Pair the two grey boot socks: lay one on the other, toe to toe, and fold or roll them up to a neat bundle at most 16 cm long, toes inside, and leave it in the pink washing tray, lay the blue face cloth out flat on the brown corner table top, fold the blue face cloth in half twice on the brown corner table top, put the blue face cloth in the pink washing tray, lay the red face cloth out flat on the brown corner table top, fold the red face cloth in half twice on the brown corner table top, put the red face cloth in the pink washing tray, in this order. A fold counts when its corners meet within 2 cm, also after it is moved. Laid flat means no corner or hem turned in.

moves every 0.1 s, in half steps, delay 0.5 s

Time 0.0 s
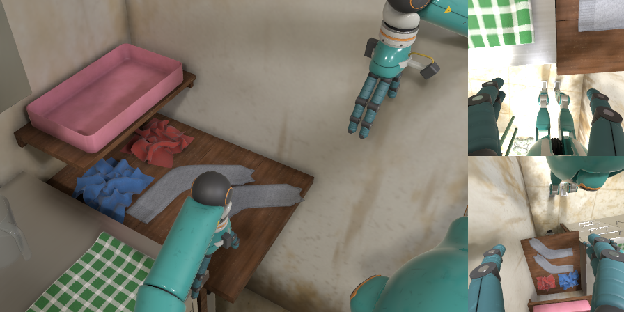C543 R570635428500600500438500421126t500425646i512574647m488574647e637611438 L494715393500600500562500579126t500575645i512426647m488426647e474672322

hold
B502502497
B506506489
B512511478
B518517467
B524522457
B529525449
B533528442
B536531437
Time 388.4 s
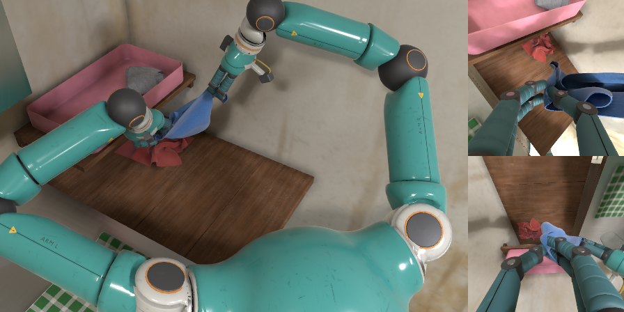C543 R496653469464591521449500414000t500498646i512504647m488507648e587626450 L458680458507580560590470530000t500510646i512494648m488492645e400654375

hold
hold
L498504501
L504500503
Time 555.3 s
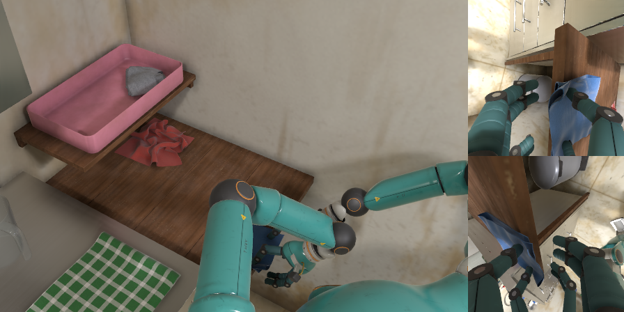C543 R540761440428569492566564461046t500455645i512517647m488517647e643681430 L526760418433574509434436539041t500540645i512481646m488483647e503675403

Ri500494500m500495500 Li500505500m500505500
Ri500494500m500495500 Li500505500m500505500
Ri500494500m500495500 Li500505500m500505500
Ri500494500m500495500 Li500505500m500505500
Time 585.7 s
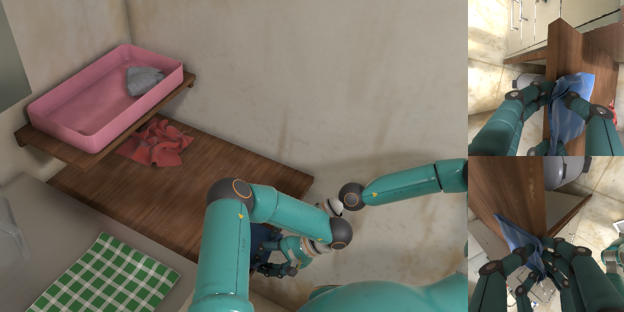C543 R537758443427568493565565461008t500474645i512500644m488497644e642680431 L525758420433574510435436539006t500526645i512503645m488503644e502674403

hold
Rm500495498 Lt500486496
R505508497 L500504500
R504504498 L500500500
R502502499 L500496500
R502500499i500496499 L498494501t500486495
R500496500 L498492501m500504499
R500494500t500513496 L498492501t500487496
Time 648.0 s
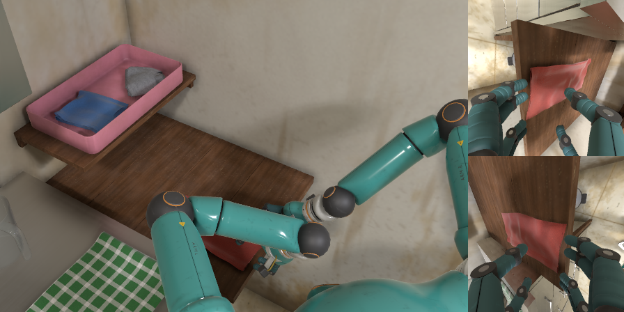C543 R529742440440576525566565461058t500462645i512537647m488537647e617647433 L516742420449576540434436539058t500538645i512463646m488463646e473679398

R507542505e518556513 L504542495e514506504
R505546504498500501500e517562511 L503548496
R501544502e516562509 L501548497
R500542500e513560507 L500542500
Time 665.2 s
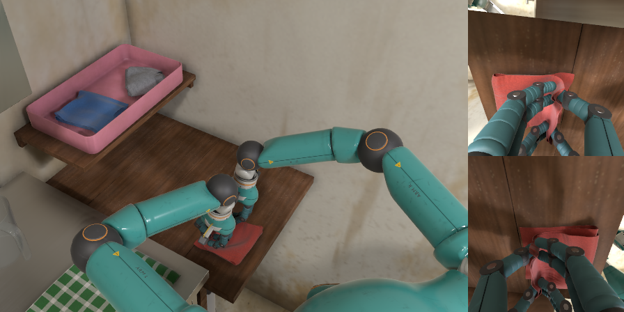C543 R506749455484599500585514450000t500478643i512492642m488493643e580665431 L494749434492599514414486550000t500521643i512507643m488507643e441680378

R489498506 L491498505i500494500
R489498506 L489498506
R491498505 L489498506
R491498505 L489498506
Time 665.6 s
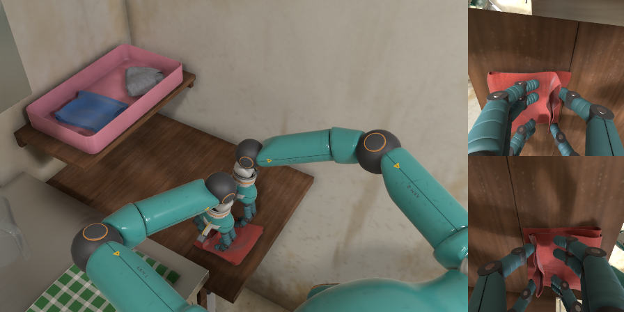C543 R505749456484599499585514450033t500472645i512523646m488521647e579665431 L492749435492599514415486550032t500528645i512479647m488479646e441680378

R489498506 L492496506
R489498506 L492496506
R492498506 L489498506
R491498505 L491498505
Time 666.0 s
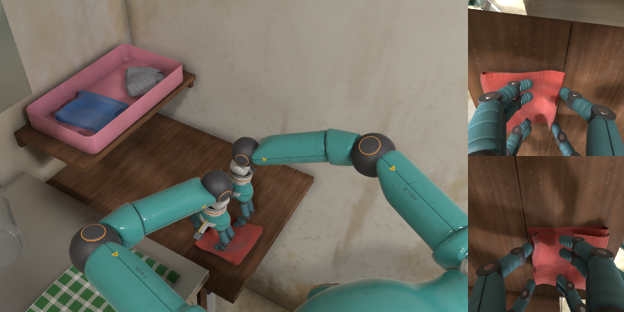C543 R503748458484599500585514450041t500470645i512528647m488529647e577667430 L490748437492599514414486550041t500530645i512471647m488471647e441680377

L495500503
R498500501
L500500500
hold
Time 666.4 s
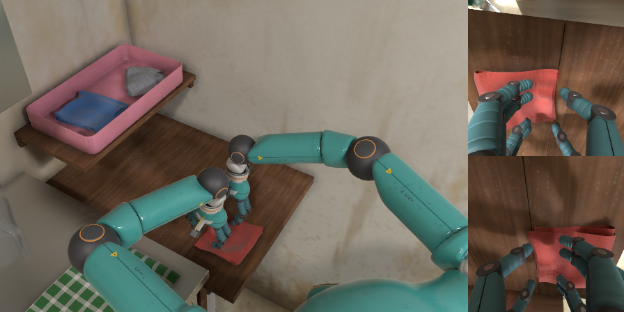C543 R500748459484599500585514450042t500470645i512529647m488529647e574668428 L488747438492599514414486550042t500530645i512471647m488471647e440679377

hold
hold
R507482505497500504500 L499482498497516499500t500509500i500491500m500491500e497482499
R518462508498500508500 L498466496493532499500
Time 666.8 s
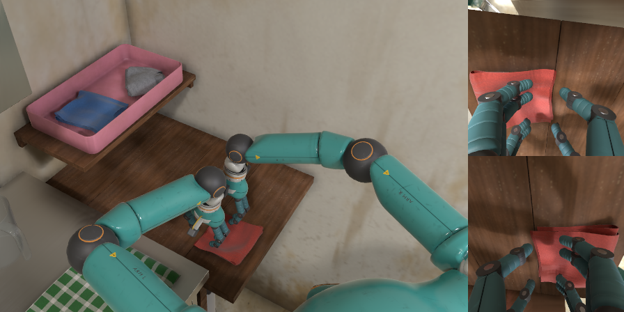C543 R500748459484599500585514450042t500470645i512529647m488529647e573669428 L487747438492599514414486550042t500530645i512471647m488471647e440679376

R528450510497500511500 L497460499488544499500
R538452507496500509500e558458519 L498464501488552499500
R546466505499498507500 L498476508492558498500
R550480500502498508500 L499490514495560498500
R551486498502500508500 L500498516496560497500
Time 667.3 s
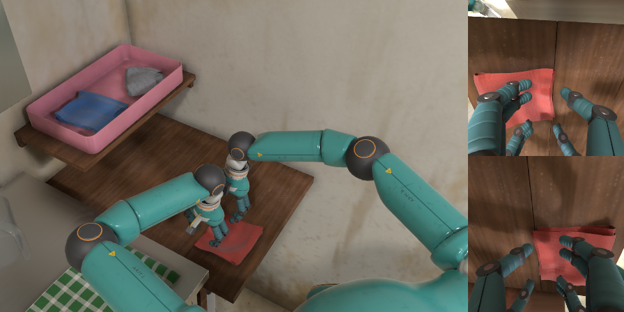C543 R501745460482598499585515450042t500470645i512529647m488529647e574668428 L487745438494599514419487557049t500534645i512468647m488468647e440678376

R553488497502500508500 L501500515496560497500
R551488498501500506500 L501500515496562497500
R552488499501500506500 L501498515496562497500
R551488498501500506500 L501498518496560497500
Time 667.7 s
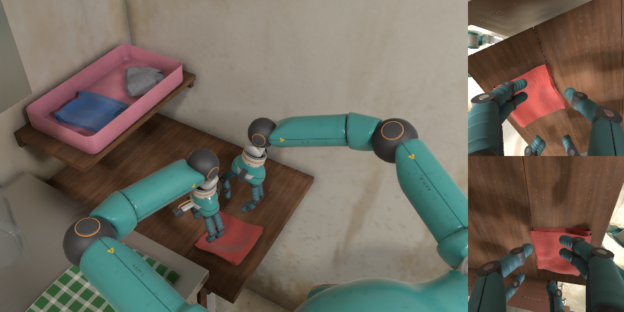C543 R509736461475597498584520450042t500470645i512529647m488529647e587659433 L486738439499600508448493585059t500539645i512463647m488463647e440674376

R551488498504498507500 L502500517496560497500
R548488497504498507500 L501500515498560496500
R544490497501500506500 L503502514498562496500
R539492497500500504500 L504504516500562496500
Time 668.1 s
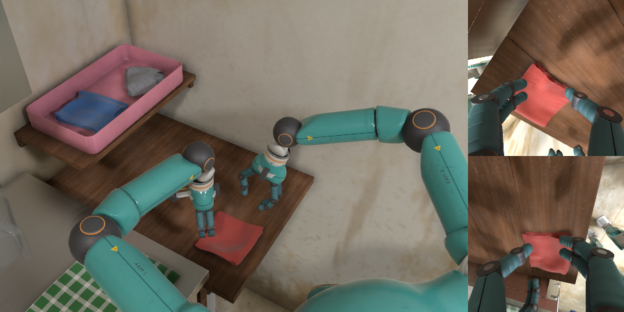C543 R521733461470595499583526450042t500470645i512529647m488529647e602654435 L487738442504600504492496600059t500539645i512463647m488463647e441675378

R535492497500500504500 L507504517502560495500
R529492496501500506500 L506506515502560495500
R525494496 L508508514503560494500
R520496496502498504500e523492492 L510510515505560493500
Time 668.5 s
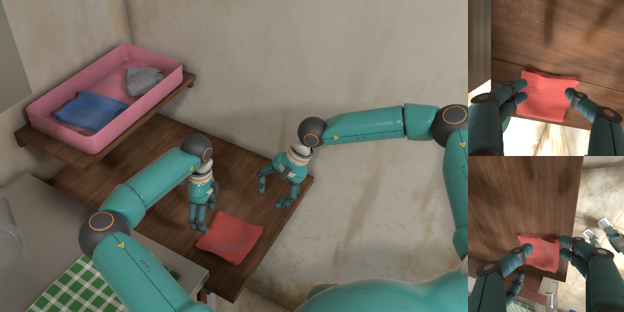C543 R533730460464593502581532452042t500470645i512529647m488529647e619651434 L487738446508600498543498590059t500539645i512463647m488463647e446676382

R518496495502498504500 L511510517505560493500
R515496494500500504500 L510510515507560492500
R514498492 L510512515507560492500
R513496495500500504500 L511510517507560492500
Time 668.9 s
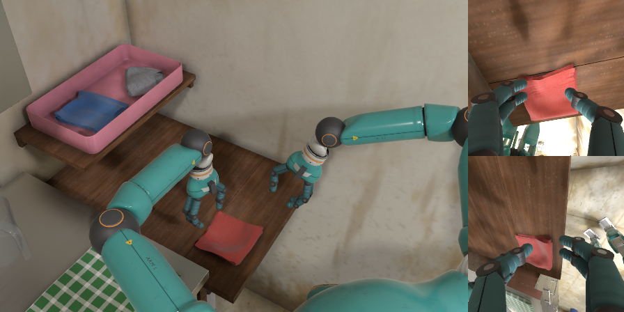C543 R539729459460592502580536452042t500470645i512529647m488529647e626650433 L489739449510599495575495566059t500539645i512463647m488463647e448677385

R512496496 L513510516507560492500
R513498495500498504500 L512512514507558492500
R512496493 L509510513505556493500
R511498494501500502500 L509508513505550493500
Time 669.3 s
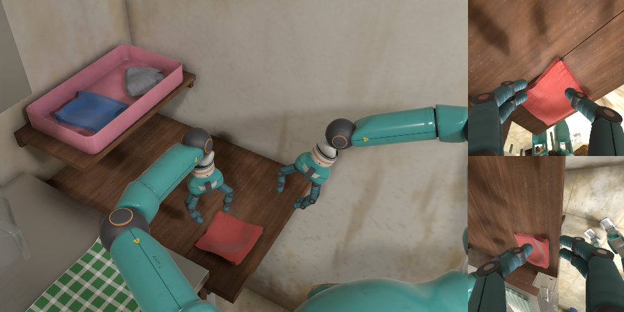C543 R543728458458591503579538453042t500470645i512529647m488529647e633649431 L492742453515599494597487521059t500539645i512463647m488463647e453680388

R510498497501500502500 L508506511505542493500
R507498496499500503500 L506506508504534495500
R505498497 L506504506503524496500
L502502504502514499500
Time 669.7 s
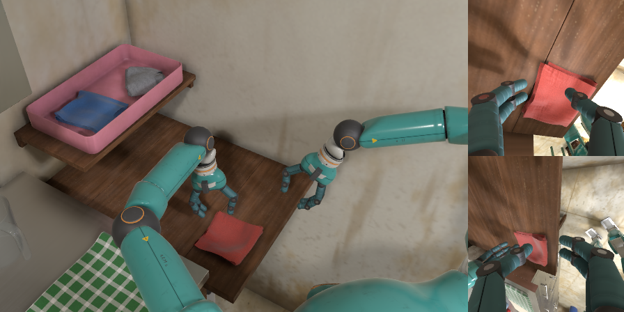C543 R545727457455589503578541453042t500470645i512529647m488529647e636649430 L494744456517598491596481481059t500539645i512463647m488463647e457682390

hold
hold
L500508500500498500500
L501514502
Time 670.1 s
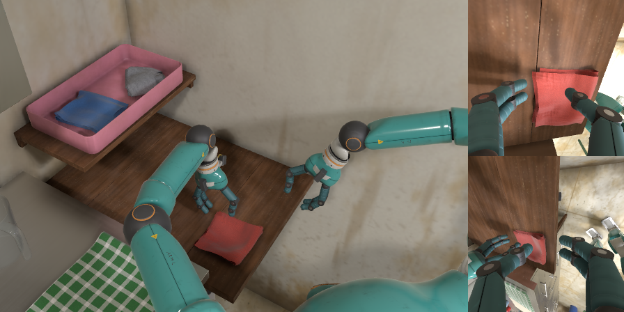C543 R547727456454589503578542453042t500470645i512529647m488529647e639649429 L496745458519598489586478453059t500539645i512463647m488463647e462683393

L501516502
L501516502
L501516502
L503516501499498498500
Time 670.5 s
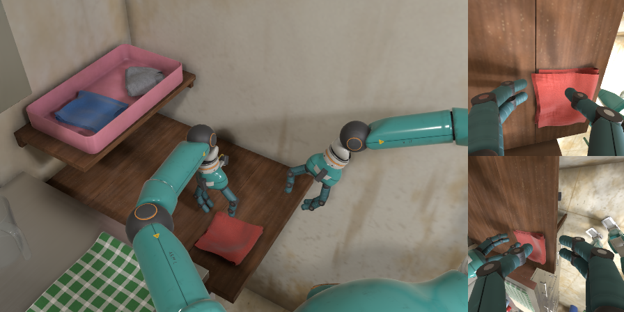C543 R547727456454589503578542453042t500470645i512529647m488529647e640649429 L496746458519598489584478450059t500539645i512463647m488463647e463683393

L507510496
L512504493500500500500
L514502492
L513502491
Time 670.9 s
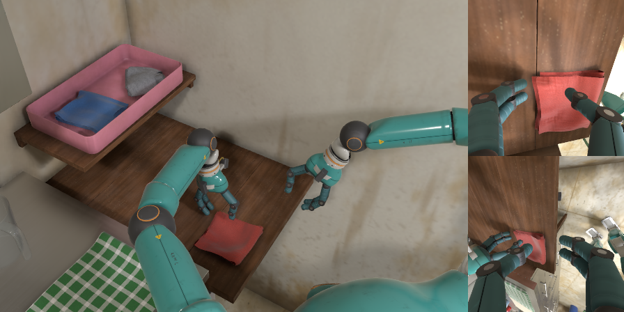C543 R547727456454589503578542453042t500470645i512529647m488529647e640649429 L496750459519598489584478450059t500539645i512463647m488463647e464685394

L511500492
L511500494
L507500496
hold
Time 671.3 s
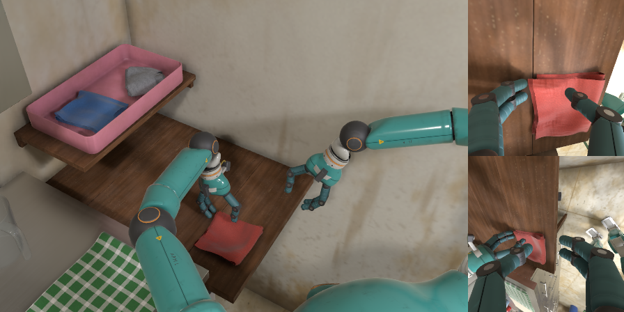C543 R547727456454589503578542453042t500470645i512529647m488529647e640649429 L498751458519597489584477451059t500539645i512463647m488463647e464686393

hold
L502500499
L505500497
hold
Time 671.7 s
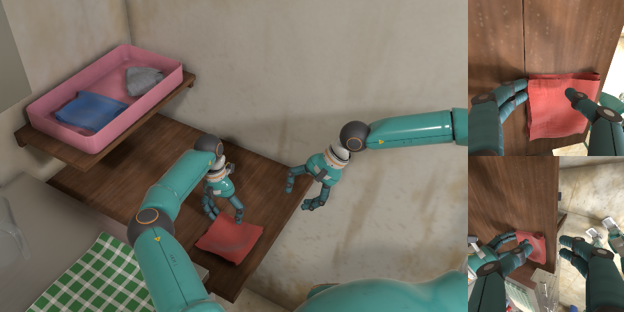C543 R547727456454589503578542453042t500470645i512529647m488529647e640649429 L501751456519597489584478451059t500539645i512463647m488462647e463686393

L502500499
hold
hold
L496482497
L494466492501500502500
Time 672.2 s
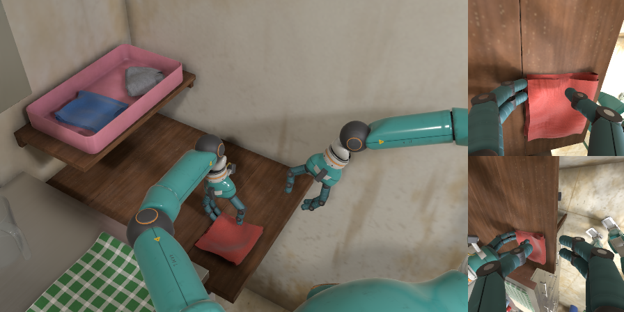C543 R547727456454589503578542453042t500470645i512529647m488529647e640649429 L501751456519597489584478451059t500539645i512463647m488462647e463687393

L499464478504500507500
L508474460508500514500
L514488449511500521500
L515502449512500523500
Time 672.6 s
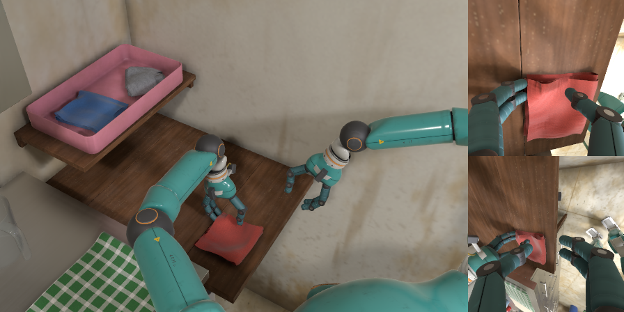C543 R547727456454589503578542453042t500470645i512529647m488529647e640649429 L501750455519597488584478451059t500539645i512463647m488462647e462686393

L513508457510500519500
L509506470508502514500
L505502484504502507500
L502500495501500502500
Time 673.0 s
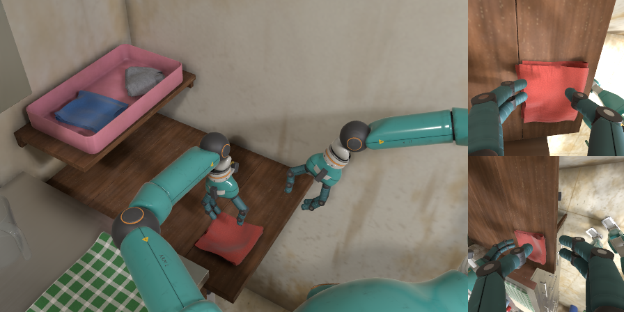C543 R547727456454589503578542453042t500470645i512529647m488529647e640649429 L502744449512599493586487450059t500539645i512463647m488462647e457682390

hold
hold
L496516502
L492532502
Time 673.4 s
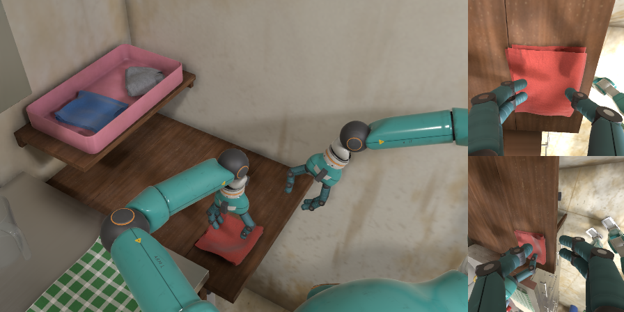C543 R547727456454589503578542453042t500470645i512529647m488529647e640649429 L504745441498600501586502449059t500539645i512463647m488462647e452680387

L490534503
L492526502
L496516500
hold
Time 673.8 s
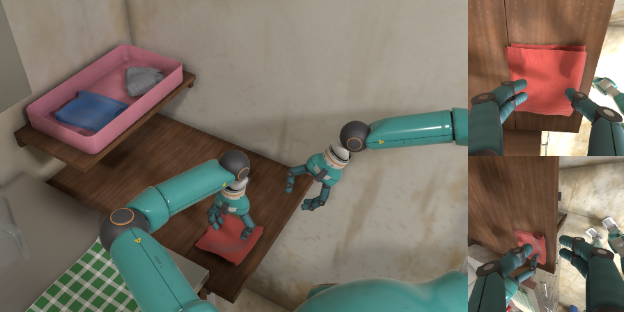C543 R547727456454589503578542453042t500470645i512529647m488529647e640649429 L504745441498600501586502449059t500539645i512463647m488462647e452680387

hold
hold
L500502500
hold
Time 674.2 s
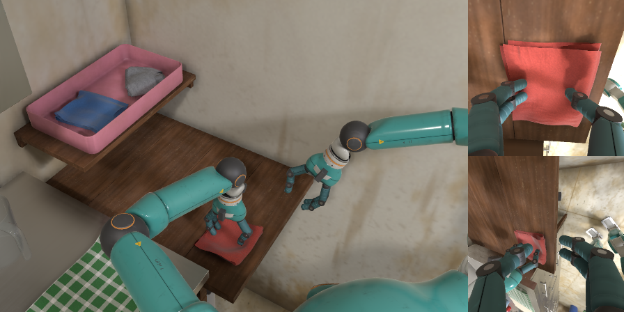C543 R547727456454589503578542453042t500470645i512529647m488529647e640649429 L502752441498600501586502449059t500539645i512463647m488462647e452683386

L500504500
hold
L500504500i500499500
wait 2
L500504500500494500500
L498504501500486500500t500501501
L498504501500480500500m500499500
L498504501500476500500
L499504503499472498500
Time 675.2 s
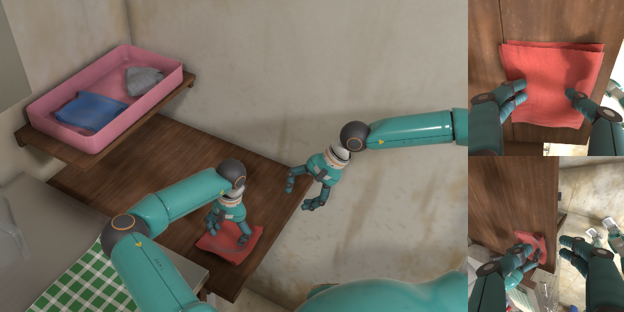C543 R547727456454589503578542453042t500470645i512529647m488529647e640649429 L502753441498600501586502449059t500539645i512462646m488462647e452684386

L499506503499466498500
L499506503498462501500
L496504502498462501500i500499501
L496504502500462500500
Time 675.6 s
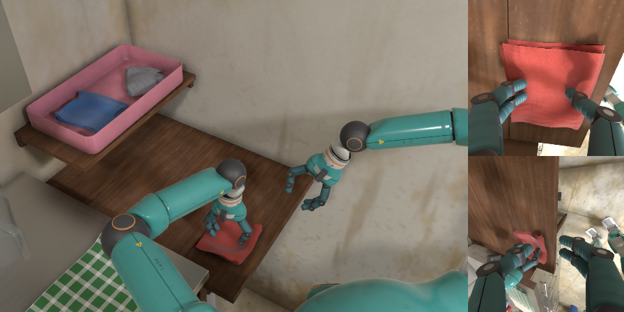C543 R547727456454589503578542453042t500470645i512529647m488529647e640649429 L502753442498600501591503459060t500539646i512462646m488462647e452684387

L496504502500462500500
L499506503500464500500i500498500m500500499
L501506502500464500500
L502504499500462500500t500500499
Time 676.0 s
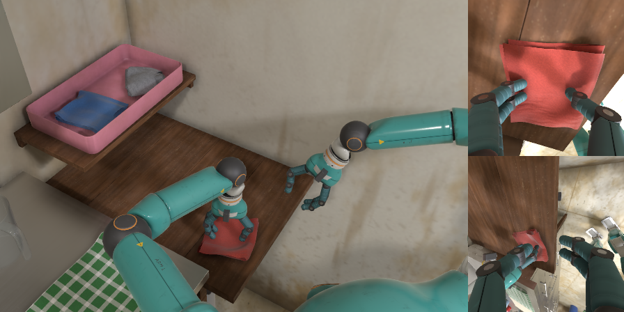C543 R547727456454589503578542453042t500470645i512529647m488529647e640649429 L502752442498600500599502486060t500539646i512462646m488462647e453684387

L502504499500462500500m500501500
L501506502500462500500m500501501
L501504502499462498500
L502504499499462498500
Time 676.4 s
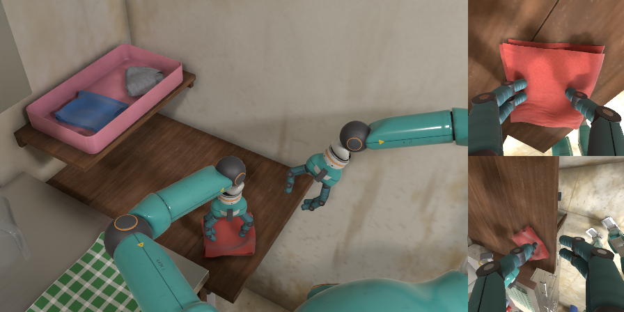C543 R547727456454589503578542453042t500470645i512529647m488529647e640649429 L502753443498600500599502514060t500539646i512462647m488462646e453685387

L502506499500462500500
L503504501500464500500
L503504501499464498500
L503506501499462498500
